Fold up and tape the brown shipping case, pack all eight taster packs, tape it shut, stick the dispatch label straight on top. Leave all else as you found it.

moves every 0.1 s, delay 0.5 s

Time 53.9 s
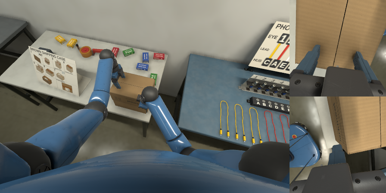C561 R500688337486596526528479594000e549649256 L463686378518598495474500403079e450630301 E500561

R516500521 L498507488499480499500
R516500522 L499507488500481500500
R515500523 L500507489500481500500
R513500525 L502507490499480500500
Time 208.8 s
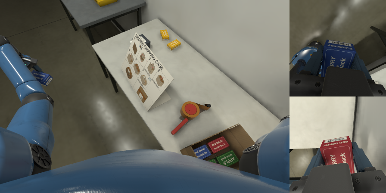C561 R701658308500600500573500568062e628605275 L353649359500600499530501595062e402612300 E500561

R500487500e499483500 L500487500e501483499
R500493499e499490500 L500493499e501490499
hold
hold
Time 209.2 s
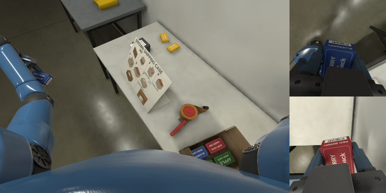C561 R701658308500600500573500568062e629605276 L353650359500600499530501595062e402612300 E500561

hold
hold
R497499501 L502499500501501501500
R483499505500497500500 L516498501506505504500
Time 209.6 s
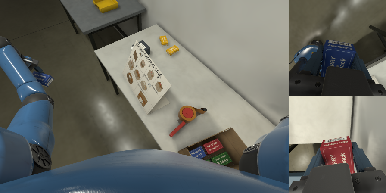C561 R701660308500600500573500568062e628605276 L353651359500600499530501595062e402613300 E500561

R468499509500494500500 L531496501511509507500
R460500512500493499500 L540495501513511508500
R455500514501492498500 L547494501512513507500
R452500518502491497500 L550494500510514506500
R454499523504491494500 L551494500509514504500
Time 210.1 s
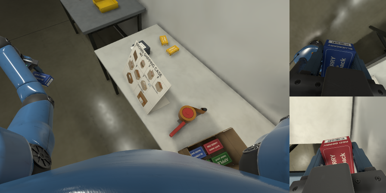C561 R700659309500600500573500569062e626608275 L354651360498600501532499595062e405617298 E500561

R456499527505491493500 L552495500508514503500
R457499531504491495500 L552495500507515503500
R460499534502491498500 L552494500506515502500
R463500537501491500500 L553494500505514502500
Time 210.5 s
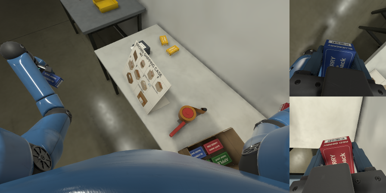C561 R681659315503600502564497577062e611625275 L373649360488597522549487586062e420633288 E500561

R466500540500491501500 L554494499504515502500
R469500541499491502500 L554494499504515501500
R472499543497491503500 L554495500504514501500
R474499545494491505500 L554495499504515501500
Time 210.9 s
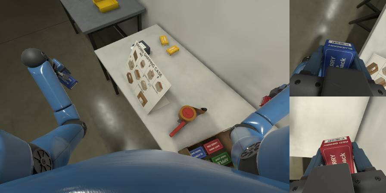C561 R662659327511599509552487584062e597633277 L396646360489593536568481571062e432640280 E500561

R479498546493491506500 L553494499504515501500
R484498548495491504500 L553494499504515500500
R487499550498491502500 L554494499503515501500
R489499551500491500500 L554494498502515501500
